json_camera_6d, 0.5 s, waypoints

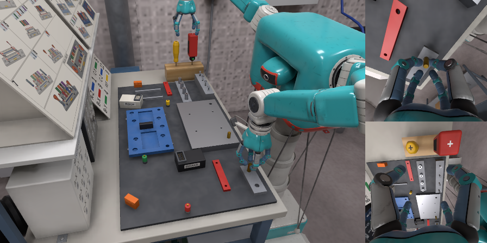R 15 -404 1158, 0 80 60, 80 36 -49, 100, tips 0 -57 123, 57 0 123, 0 57 123, -57 0 123. L 210 125 801, -2 81 58, 6 -58 81, 21, tips 0 17 123, 18 0 123, 0 -17 123, -18 0 123. Base. Camera 636, 1 -80 -60
{"right": {"position": [0.015, -0.404, 1.158], "rotation": [0.607, -0.474, 0.638, 0.795, 0.363, -0.486], "gripper": 0.100, "thumb": [0.000, -0.057, 0.123], "index": [0.057, 0.000, 0.123], "middle": [0.000, 0.057, 0.123], "ring": [-0.057, 0.000, 0.123]}, "left": {"position": [0.210, 0.125, 0.801], "rotation": [-0.998, -0.050, 0.041, 0.062, -0.578, 0.813], "gripper": 0.021, "thumb": [0.000, 0.017, 0.123], "index": [0.018, 0.000, 0.123], "middle": [0.000, -0.017, 0.123], "ring": [-0.018, 0.000, 0.123]}, "base": [0.000, 0.000, 0.000]}

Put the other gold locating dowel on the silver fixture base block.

{"right": {"position": [0.015, -0.404, 1.158], "rotation": [0.607, -0.474, 0.638, 0.795, 0.364, -0.485], "gripper": 0.101, "thumb": [0.000, -0.057, 0.123], "index": [0.056, 0.000, 0.124], "middle": [0.000, 0.056, 0.124], "ring": [-0.056, 0.000, 0.124]}, "left": {"position": [0.209, 0.138, 0.810], "rotation": [-0.998, -0.050, 0.041, 0.062, -0.579, 0.813], "gripper": 0.020, "thumb": [0.000, 0.015, 0.123], "index": [0.016, 0.000, 0.123], "middle": [0.000, -0.016, 0.123], "ring": [-0.016, 0.000, 0.123]}, "base": [0.000, 0.000, 0.000]}
